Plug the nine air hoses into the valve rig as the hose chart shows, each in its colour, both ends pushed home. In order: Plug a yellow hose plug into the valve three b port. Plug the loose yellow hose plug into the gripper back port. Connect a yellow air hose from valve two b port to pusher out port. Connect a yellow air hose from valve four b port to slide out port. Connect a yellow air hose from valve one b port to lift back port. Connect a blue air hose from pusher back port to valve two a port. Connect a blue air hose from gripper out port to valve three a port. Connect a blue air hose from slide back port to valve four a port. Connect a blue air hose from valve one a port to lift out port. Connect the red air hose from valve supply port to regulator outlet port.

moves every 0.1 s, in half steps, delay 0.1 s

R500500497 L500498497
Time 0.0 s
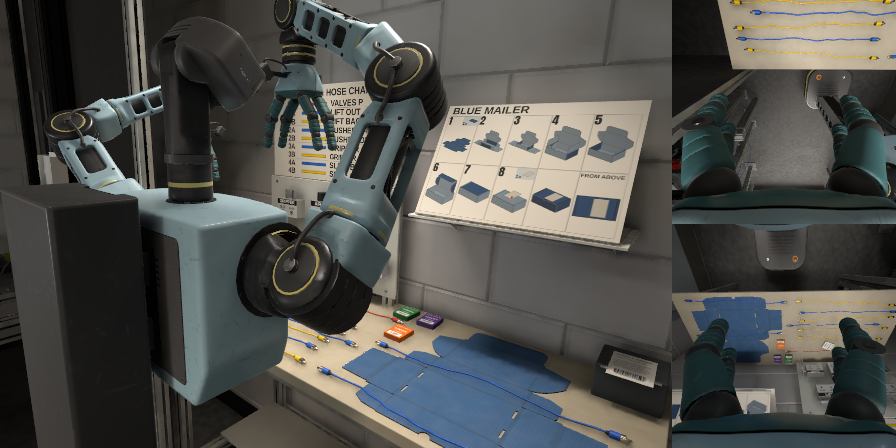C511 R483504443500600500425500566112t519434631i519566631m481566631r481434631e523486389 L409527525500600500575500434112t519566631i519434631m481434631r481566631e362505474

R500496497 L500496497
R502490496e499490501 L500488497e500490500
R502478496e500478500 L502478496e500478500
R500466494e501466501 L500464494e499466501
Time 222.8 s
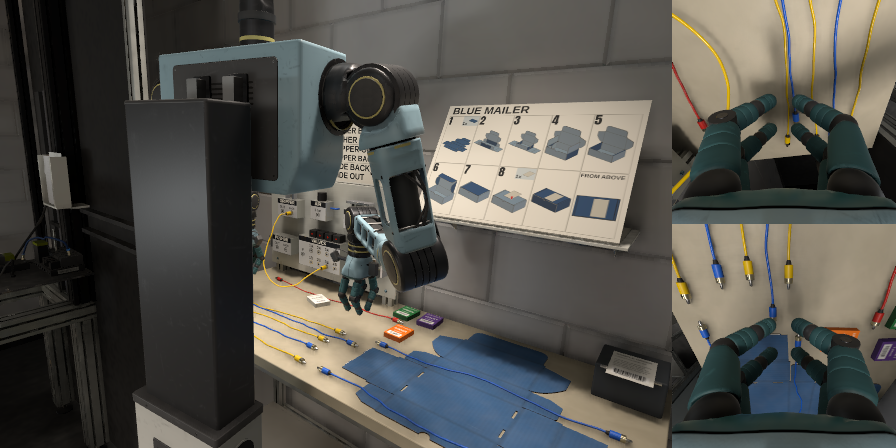C511 R515605495500600500566500575015t519484631i519515631m481516631r481485631e531551422 L431606566500600500423500436015t518516631i519484631m481484631r481516631e401551496

B508543502
B506534501
B503520500
hold
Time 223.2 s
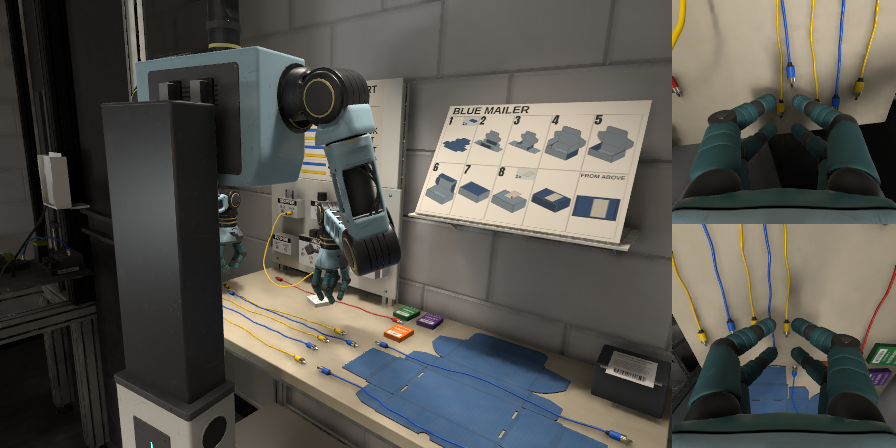C511 R498604510501600499565500576015t519484631i519515631m481516631r481485631e518551435 L414607580501600499423500436015t518516631i519484631m481484631r481516631e387551508

hold
hold
hold
hold
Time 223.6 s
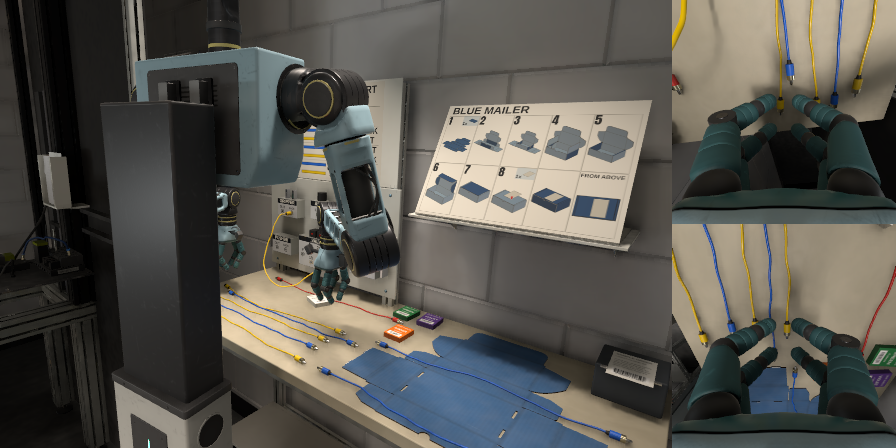C511 R499605509500600500565500576015t519484631i519515631m481516631r481485631e517551435 L415606579500600500423500436015t518516631i519484631m481484631r481516631e386551509

hold
hold
hold
hold
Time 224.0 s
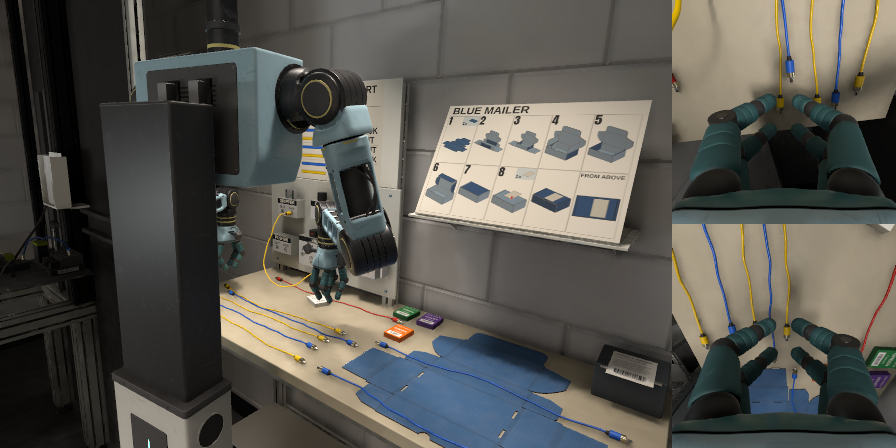C511 R498605511500600500565500576015t519484631i519515631m481516631r481485631e516551436 L414607580501600499423500436015t518516631i519484631m481484631r481516631e386551509

hold
hold
hold
L491538514500498500500
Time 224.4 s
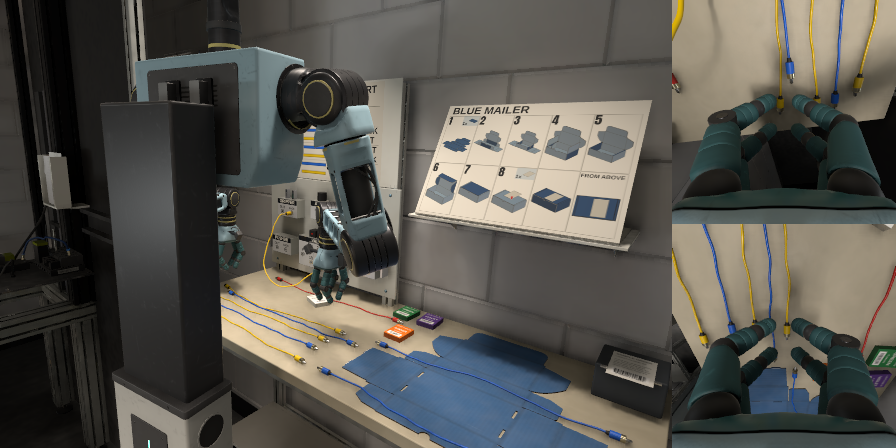C511 R498605510500600500565500576015t519484631i519515631m481516631r481485631e516551436 L414607580500600499423500436015t518516631i519484631m481484631r481516631e386551509

L485576525501496501500
L485596528501496501500
L490590521503496500500
L497568511
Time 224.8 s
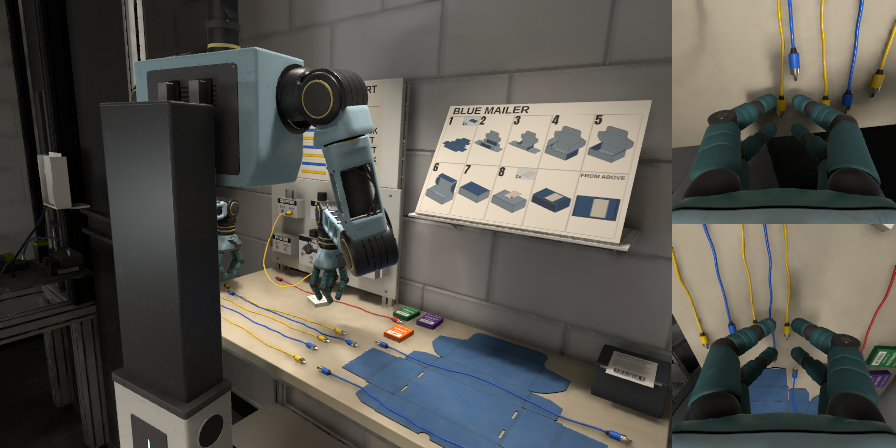C511 R498604510500600500565500576015t519484631i519515631m481516631r481485631e516551436 L412617584500600499424499435015t518516631i519484631m481484631r481516631e388551513

L504544507
L518520513
L528506521
L532496525
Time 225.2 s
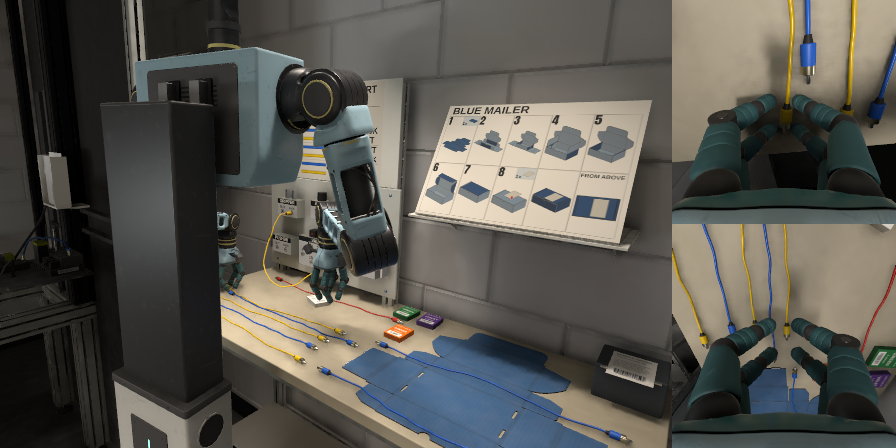C511 R498604510500600500565500576015t519484631i519515631m481516631r481485631e516551436 L413627586500600500425500434015t518516631i519485631m481484631r481516631e391550516

L529488522
L521476505500504500500
L516466482500506500500
L521456458500512500500
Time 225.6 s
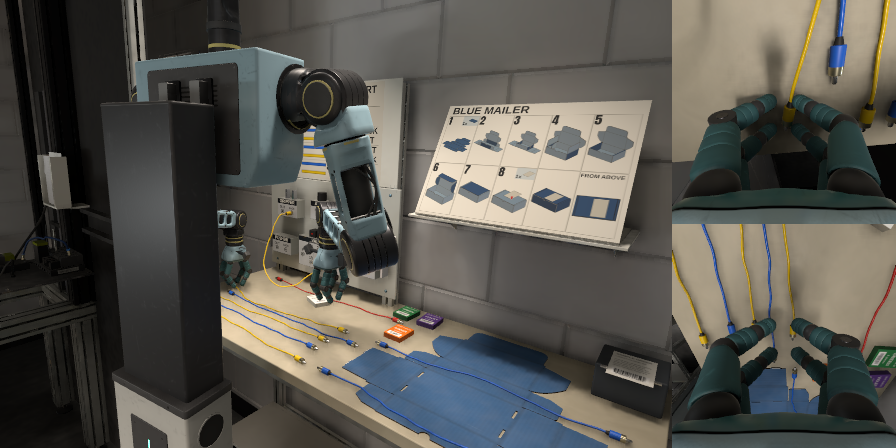C511 R498605511500600500565500576015t519484631i519515631m481516631r481485631e516551436 L418625590500600500425500434015t518516631i519485631m481484631r481516631e394549520

L528454446500516500500
L524466455500514500500
hold
hold
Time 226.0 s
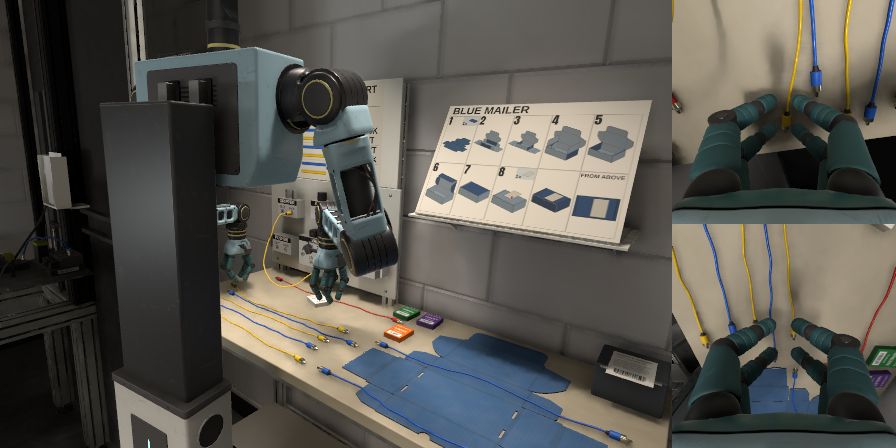C511 R498604510500600500565500576015t519484631i519515631m481516631r481485631e516551436 L422618583500600500420500440015t518516631i519485631m481484631r481516631e392551513

hold
hold
hold
R507500504 L497472494500502500500
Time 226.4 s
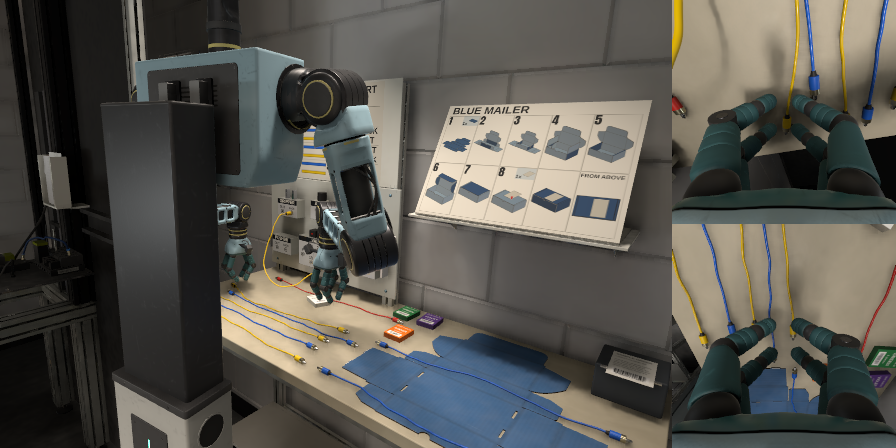C511 R498605510500600500565500576015t519484631i519515631m481516631r481485631e516551436 L422618582500600500419500441015t518516631i519485631m481484631r481516631e392551513

R514500512 L496446493500504500500
R518500519 L495430491500506500500
R517498517 L496434490
R511500512500502500500 L496454493500504500500
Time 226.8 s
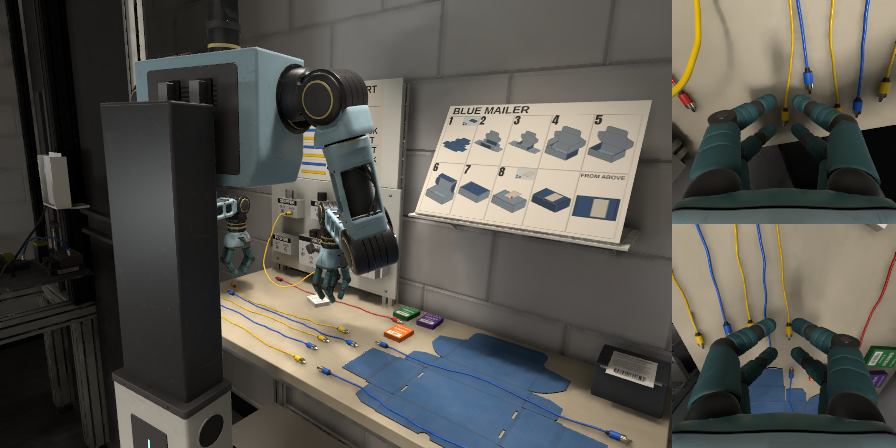C511 R500605512500600500565500576015t519484631i519515631m481516631r481485631e517551438 L422610582500600500418500443015t518516631i519485631m481484631r481516631e390551512

hold
hold
L500498497
hold
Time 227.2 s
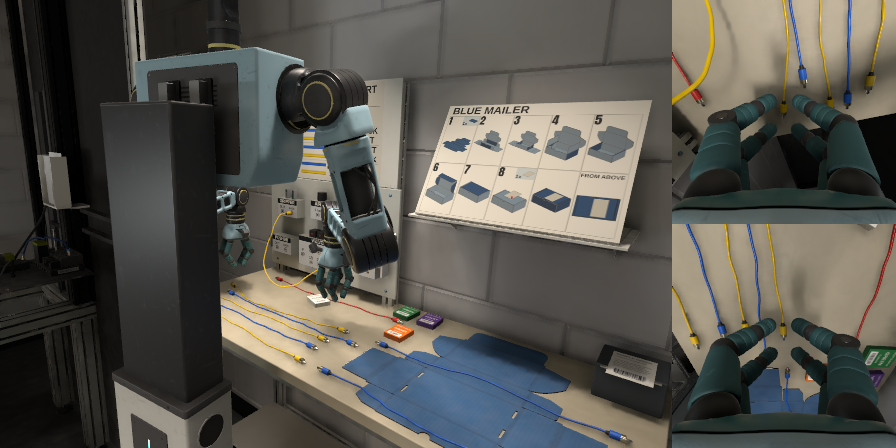C511 R502605514500600500566500575015t519484631i519515631m481516631r481485631e517551439 L421605581500600500417500444015t518516631i519485631m481484631r481516631e388551512

R499504499 L501504499
R496536498500496500500 L500536500500498500500
R492574497501494501500 L499574499
R492596497501494501500 L499596499500498500500
R493596496503494500500 L499594499500498500500
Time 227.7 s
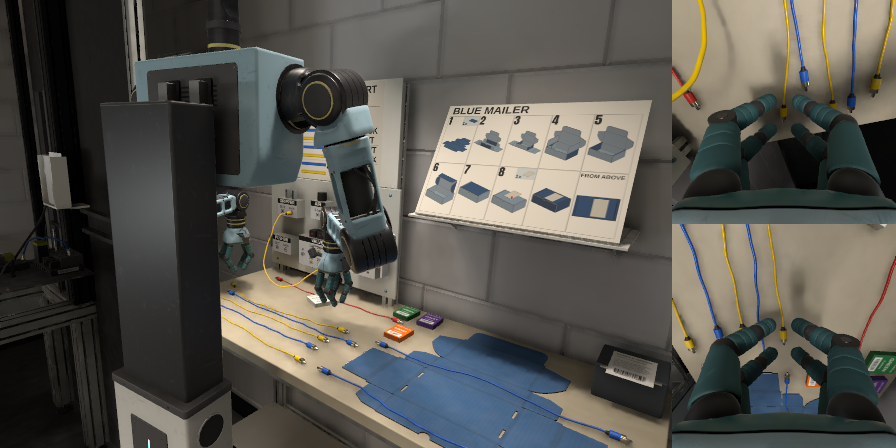C511 R501611514500600499565500576015t519484631i519515631m481516631r481485631e516551440 L421611581500600500417500444015t518516631i519485631m481484631r481516631e389551512

R497578497 L499578499
R500556497 L500558497
R500532497 L500532497
hold
